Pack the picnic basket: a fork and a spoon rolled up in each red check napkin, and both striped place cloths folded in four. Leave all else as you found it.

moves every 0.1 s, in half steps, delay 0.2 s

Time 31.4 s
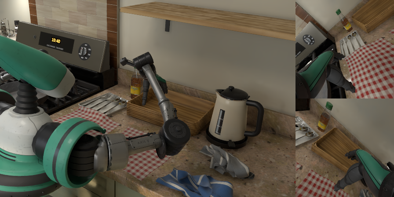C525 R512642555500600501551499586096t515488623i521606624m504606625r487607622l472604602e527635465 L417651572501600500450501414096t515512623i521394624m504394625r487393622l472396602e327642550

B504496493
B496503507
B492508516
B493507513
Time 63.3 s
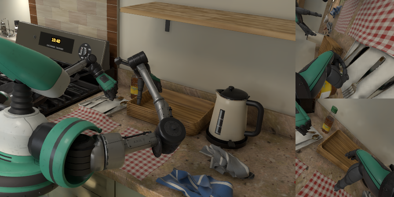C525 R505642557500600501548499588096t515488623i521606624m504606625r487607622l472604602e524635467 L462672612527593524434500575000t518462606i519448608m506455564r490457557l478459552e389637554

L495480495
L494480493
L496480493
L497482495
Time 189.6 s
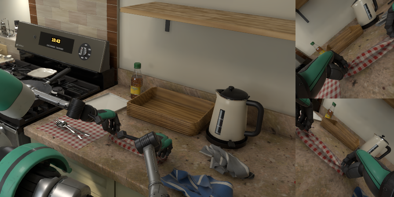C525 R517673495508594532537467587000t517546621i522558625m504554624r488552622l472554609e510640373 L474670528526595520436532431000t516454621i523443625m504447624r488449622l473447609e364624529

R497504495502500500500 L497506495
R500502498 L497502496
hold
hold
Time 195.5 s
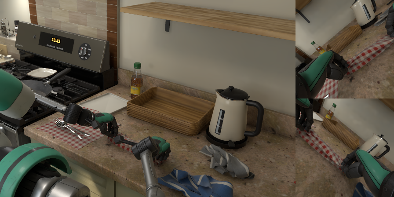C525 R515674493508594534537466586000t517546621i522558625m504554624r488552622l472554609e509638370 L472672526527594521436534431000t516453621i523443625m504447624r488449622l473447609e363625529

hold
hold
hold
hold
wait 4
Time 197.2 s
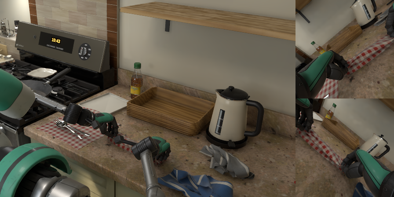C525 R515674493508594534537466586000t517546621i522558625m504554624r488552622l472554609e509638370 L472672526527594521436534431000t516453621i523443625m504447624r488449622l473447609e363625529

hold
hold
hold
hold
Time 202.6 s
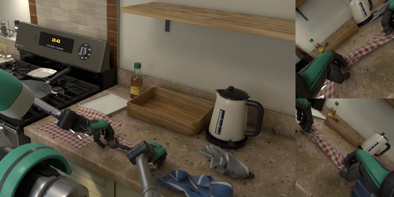C525 R511677487508595531537469587020t515530624i521564626m504564626r488565622l473567609e507635366 L468676519525595519435531430020t515471624i521436625m504436625r488436621l472433609e363625529

R499482496494500501500t500499500 L499480494495500505500
R498478498494500501500t501503500 L499478494495502505500r500499500
R501478504493500504500t501505500 L502478500493500506500
R502480512491500504500i500501500m500501500l500501500 L507478507491500508500t500501500i500499500m500499500l500499500
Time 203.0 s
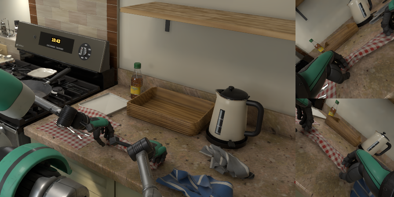C525 R511675486506596527538473588025t514524625i521564626m504564626r488565622l473567609e507635366 L468673518523596517435528430020t515471624i521436625m504436625r488436621l472433609e363624529

R506480519487500505500 L515478513490500510500e511484496
R510480527485500505500t500501500i500500499m500500499l499500500 L520480518488500511500r500499500l500499500e519482492
R513480532485500507500t500499500i500501500m500501500r500501500l500501500 L525480521488500511500m500499500
R513480534485500507500t500500499i500499500m500499500r499500500l500499500 L525480523488500511500t500501500i500499500m500499500l500499500
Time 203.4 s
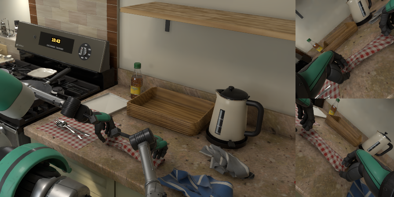C525 R512671488503598520539480590021t515529625i521565626m504565626r488565622l473567609e509638372 L469668518517598511433520428021t515471624i521435625m504435625r488435621l472433609e364621528

R512482530485500505500t500499499i500501500m500501500r500501500l500501500 L523484522488500511500
R512480530485500505500r500501500l500501500 L523482522488500511500
R509486525487500505500 L518484519491500508500
R506490517492500502500t500499500 L513488512495500505500
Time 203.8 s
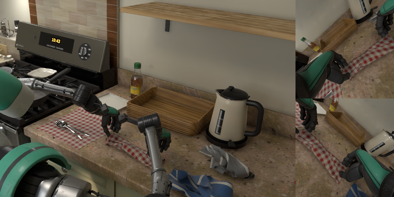C525 R514667494498600509539492592021t515529624i521565625m504565625r487566622l472567609e512642385 L474665523509600502432507427023t515472624i521434625m504434625r488434621l472432609e369619527

R502494508496500501500 L505494505
hold
L500500500500500500500
L500500500
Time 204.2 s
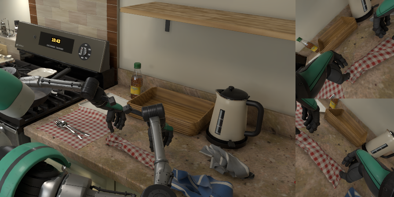C525 R516665498495600502539500592023t515528624i521566625m504566625r487567622l472568609e513643394 L477662525504600497432500427023t515472624i521434625m504434625r488434621l472432609e373619525

hold
hold
R502498498t500499500i500501500m500501500r500501500l500501500 L500498498498500500500t500501500i500499500m500499500r500499500l500499500
R505496497t500497500i500503500m500503500r500503500l500503500 L502498498496500503500t500503500i500497500m500497500r500497500l500497500
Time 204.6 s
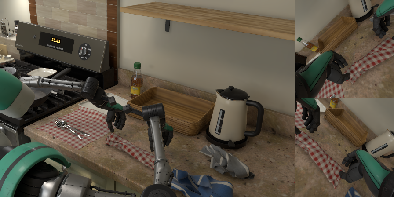C525 R516665498495600502539500592023t515527624i521566625m504566625r487567622l472568609e513643394 L477662525504600497432500427023t515473624i521434625m504434625r488434621l472432609e373619525

R509494494 L505500497495500505500t500504500i500496500m500496500r500496500l500496500
R513494491t500497500i500503500m500503500r500503500l500503500 L509500494495500505500t500503500
R516494490t500497500i500503500m500503500r500503500l500503500 L511498494493500506500t500504500i500496500m500496500r500495500l500496500
R518494490i500503500l500503500 L513498493491500506500r500497500
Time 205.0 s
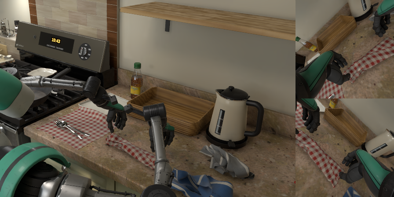C525 R517664497495600502539500592028t515525624i521568625m504569625r487569622l472571609e513643393 L477662525501600494432496427030t515476624i521431625m504431625r488430621l472428609e374619525

R518494490t500497500i500503500m500503500r500503500l500503500 L513500493491500506500t500506500i500495500m500495500r500495500l500494500
R516494490i500503500m500503500l500503500 L511500492493500507500t500502500i500498500m500498500r500498500l500498500
R516494489t500496500i500503500m500504500r500504500l500504500 L511498494491500508500t500506500i500494500m500494500r500494500l500494500
R516492489r500502500 L511498492491500506500t500502500i500498500m500498500r500498500l500498500
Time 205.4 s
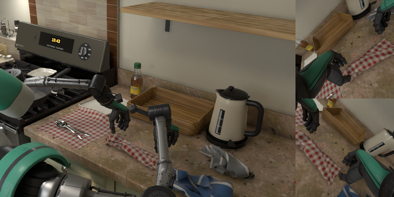C525 R521663495495600502539500592035t515522624i521572625m504572625r487573622l472575609e513642391 L480662523497599488432489428039t515480624i521426625m504426625r488425621l472423609e379619523

R518492490t501496500i500504500m500503500r500504500l500503500 L511500494491500506500t500507500i500493500m500493500r500493500l500493500
R518492490i500503500r500502500 L513500493491500508500t500502500i500498500m500498500r500498500l500498500
R516494490t500496500i500504500m500504500r500504500l500504500 L513500493493498507500t500507500i500493500m500493500r500494500l501494500
R516494490i500502500m500502500r500502500l500502500 L511500492493500506500t500502500i500499500m500499500r500499500l500499500
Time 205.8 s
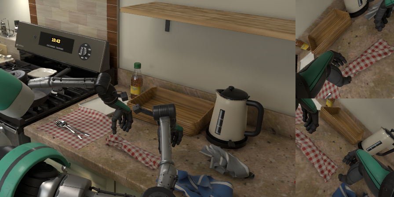C525 R524661493495600502539500592043t515518624i521576625m504576625r487577622l472579609e513641389 L482662521491598481433480429050t515485624i521421625m504421626r487420621l472417609e383620521

R516492489t500496500i500504500m500504500r500504500l500504500 L511498492491500506500t500507500i500494500m500494500r500494500l500494500
R518492488i500502500m500502500r500502500l500502500 L513500491491500506500t500502500i500498500m500498500r500498500l500499500
R522494487t500497500i500503500m500503500r500503500l500503500 L518504488495500505500t500506500i500494500m500494500r500494500l501498500
R527494484 L523508485497500505500l500497499
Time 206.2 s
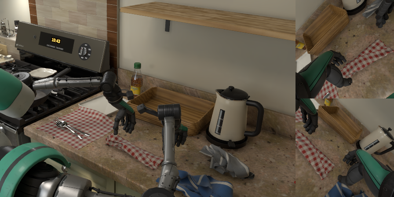C525 R528660491495600502539500592051t515514624i521580625m504580625r487580622l472583609e513641388 L484662519486596475434473430060t515491624i521416625m504416626r487415622l472412609e388620518

R533492481 L531512483r500496500
R533492481 L533516481
R526494487 L525520485
R516498490 L516522489
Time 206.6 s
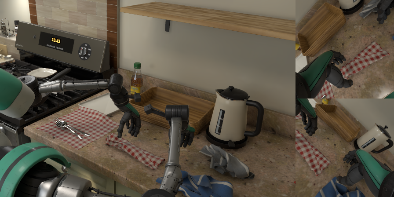C525 R534659487495600502539500592055t515512624i521582625m504582625r487582622l472585609e513640386 L490664516484595473435469431069t515495624i522411625m504411626r487411622l472409609e395621513

R507498494 L507522494e504504497
L502520498
L497516496
L495512495
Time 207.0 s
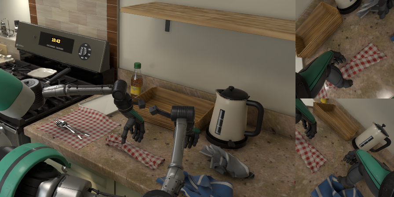C525 R537658485495600502539500592055t515512624i521582625m504582625r487582622l472585609e513639385 L493669514484595473435469430069t515495624i522411625m504411626r487410622l472408608e399623510

L494508491
R500500500 L492502491
L492500489
L492498489
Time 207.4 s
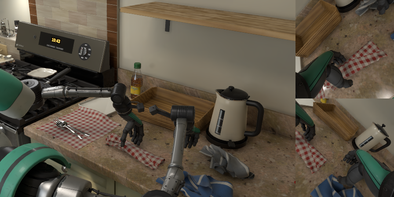C525 R537658485495600502539500592055t515512624i521582625m504582625r487582622l472585609e513640385 L492672512484595473435470430069t515495624i522411625m504411626r487410622l472408608e398624511

L493496487
L494496489
L491496487
L492496489
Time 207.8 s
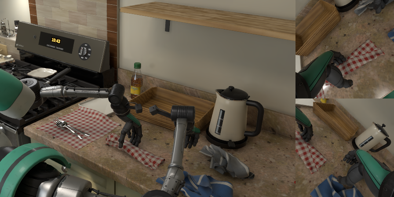C525 R537658485495600502539500592055t515512624i521582625m504582625r487582622l472585609e513640385 L490671510484595473435470430069t515495624i522411625m504411626r487410622l472408608e396624512

L492496489
L494496489498500500500
L493496487
L491496487
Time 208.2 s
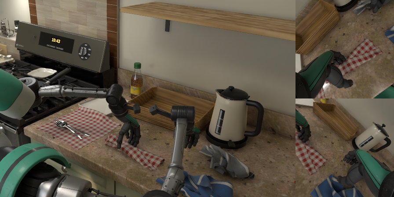C525 R537658485495600502539500592055t515512624i521582625m504582625r487582622l472585609e513640385 L489671508484595473435470430069t515495624i522411625m504411626r487410622l472408608e395623513

L491496487
L494498489
L494498489
L494498489
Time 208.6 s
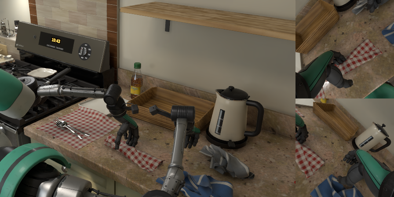C525 R537658485495600502539500592055t515512624i521582625m504582625r487582622l472585609e513640385 L487670505484595473435469430069t515495624i522411625m504411626r487410622l472408608e394623514

L494498491
hold
L498498498
hold
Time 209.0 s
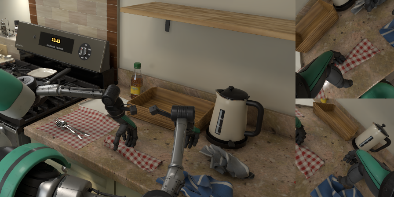C525 R537658485495600502539500592055t515512624i521582625m504582625r487582622l472585609e513640385 L486670503484595473435469431069t515495624i522411625m504411626r487410622l472408608e393623515

hold
hold
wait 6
L498500498
L497498496
